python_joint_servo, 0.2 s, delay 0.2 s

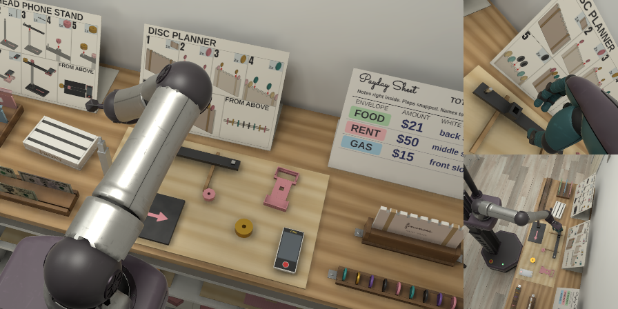R joints 9 78 40 84 59 -46 -85, 637 129 153, 0 -19 -98, 100 1 -1, 34, tips 15 22 124, 23 71 126, 6 71 125, -10 40 66, -21 39 60. Torso joints 907. Base. Camera -233 -294 1359, 57 13 -81, 27 -96 3
arm.servo_j([0.160, 1.362, 0.696, 1.468, 1.028, -0.795, -1.476])
arm.gripper.move(0.034)
arm.move_thumb(0.015, 0.022, 0.124)
arm.move_index(0.023, 0.071, 0.126)
arm.move_middle(0.006, 0.071, 0.125)
arm.move_ring(-0.010, 0.040, 0.066)
arm.move_little(-0.021, 0.039, 0.060)
torso.move(0.907)
base.move(0.000, 0.000, 0.000)

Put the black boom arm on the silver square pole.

arm.servo_j([0.445, 1.528, 0.750, 1.376, 0.766, -0.385, -1.355])
